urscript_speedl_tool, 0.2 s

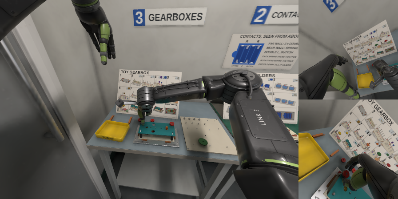R -36 385 448, 2 100 -1, -11 1 99, 29, tips 15 25 124, 24 69 125, 6 69 125, -10 39 65, -22 39 59. L -139 58 390, 0 100 -1, 10 -1 -100, 96, tips 15 12 123, 21 -106 124, 4 -106 125, -13 -107 122, -28 -104 102. Base. Camera 445, 0 50 87, 100 0 0

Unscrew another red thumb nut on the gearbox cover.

speedl(in_tool([-0.004, 0.001, -0.009, 0.01, 0.00, 2.10]), a=5) # right
rq_move(179) # right
set_thumb([0.000, 0.000, 0.000]) # right
set_index([0.000, 0.000, 0.000]) # right
set_middle([0.000, 0.000, 0.000]) # right
set_ring([0.000, 0.005, 0.004]) # right
set_little([0.000, 0.000, 0.000]) # right
speedl(in_tool([0.000, 0.000, 0.000, 0.00, 0.00, 0.00]), a=5) # left
rq_move(0) # left
set_thumb([0.000, 0.000, 0.000]) # left
set_index([0.000, 0.000, 0.000]) # left
set_middle([0.000, 0.000, 0.000]) # left
set_ring([0.000, 0.000, 0.000]) # left
set_little([0.000, 0.000, 0.000]) # left
set_base([0.000, 0.000, 0.00])
